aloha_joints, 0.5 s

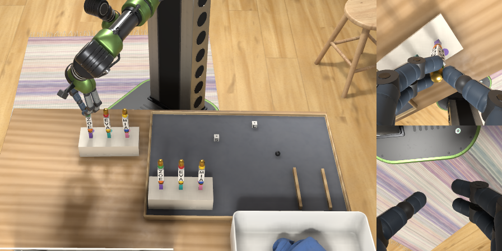R joints -21 -12 37 14 -63 10, 74 -199 641, 0 -1 -100, 100 0 0, 27, tips 0 -23 145, 12 22 147, -12 22 147. L joints 13 32 55 39 -96 79, 636 277 986, -1 0 -100, 0 -100 0, 3, tips 0 12 144, 12 -5 146, -12 -12 146. Torso joints 819. Base. Camera 1330 1181 2102, -54 -42 -73, -63 78 2
[0.221, 0.556, 0.962, 0.676, -1.673, 1.371, 0.03, 0.000, 0.012, 0.144, 0.012, -0.005, 0.146, -0.012, -0.012, 0.146, -0.358, -0.210, 0.639, 0.247, -1.106, 0.167, 0.22, 0.000, -0.023, 0.145, 0.012, 0.022, 0.147, -0.012, 0.022, 0.147, 0.819, 0.000, 0.000, 0.000]

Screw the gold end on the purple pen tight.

[0.179, 0.740, 0.639, 0.443, -1.929, 0.724, 0.00, 0.000, 0.006, 0.142, 0.012, -0.002, 0.144, -0.012, -0.004, 0.143, -0.361, -0.212, 0.641, 0.249, -1.105, 0.169, 0.22, 0.000, -0.023, 0.146, 0.012, 0.021, 0.147, -0.012, 0.021, 0.147, 0.819, 0.000, 0.000, 0.000]
